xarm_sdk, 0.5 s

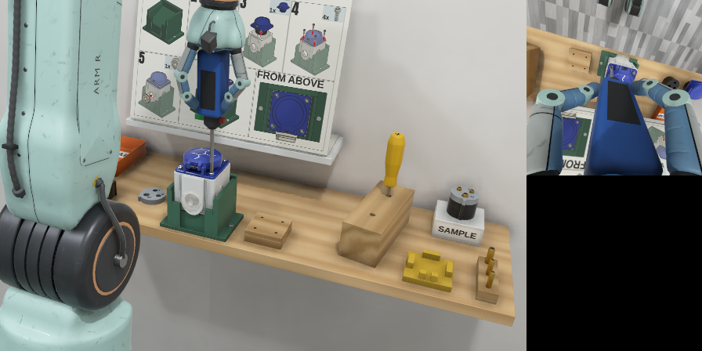R 355 -2 262, -3 3 -100, 26 96 3, 41, tips 0 -27 145, 26 16 146, -24 14 145. Base. Camera -482 -350 591, 85 26 -46, 32 -95 6
arm.set_servo_cartesian([355.0, -2.3, 261.8, 178.5, -2.1, 164.8])
arm.set_gripper_position(245)
arm.move_thumb(0.0, -26.8, 145.3)
arm.move_index(26.4, 16.2, 146.4)
arm.move_middle(-24.0, 13.7, 145.4)
base.move(0.0, 0.0, 0.0)

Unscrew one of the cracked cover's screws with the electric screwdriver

arm.set_servo_cartesian([355.8, -2.3, 255.1, 178.5, -2.2, 164.9])
arm.set_gripper_position(157)
arm.move_thumb(0.0, -1.4, 133.4)
arm.move_index(-7.9, -4.4, 125.7)
arm.move_middle(6.8, -4.3, 126.5)
base.move(-0.1, 0.1, 0.0)
